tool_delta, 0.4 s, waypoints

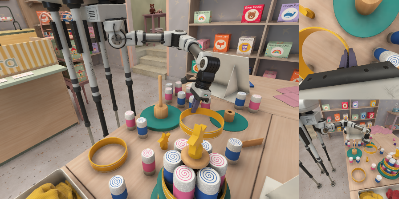R 184 424 638, -25 97 -4, -12 1 99, 3. Base. Camera 1274, -3 49 87, 100 6 0

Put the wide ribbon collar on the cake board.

R567540368499500503497 B500500500
